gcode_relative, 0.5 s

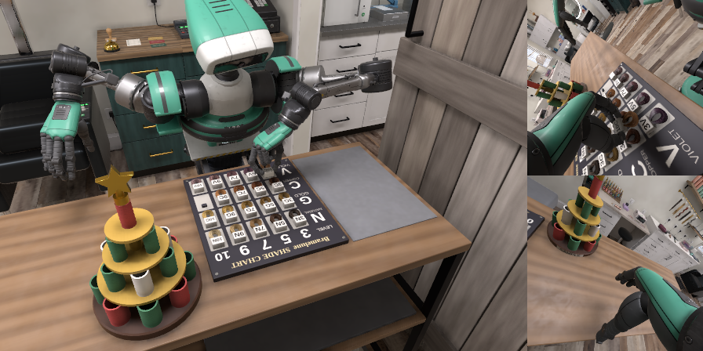R 367 -436 1023, 1 -1 -100, 92 -38 1, 96, tips 15 -12 123, 21 106 124, 4 106 125, -13 107 122, -28 104 102. L 428 17 929, 16 -2 -99, 9 100 0, 24, tips 15 -27 124, 24 -66 125, 6 -66 125, -10 -43 56, -22 -41 51. Base. Camera 1183 -271 1503, -75 28 -60, 35 94 0

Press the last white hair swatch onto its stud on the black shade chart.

T2 G91 G1 X17.1 Y-120.4 Z-6.8 A0.0 B-0.3 C2.4 S9.0
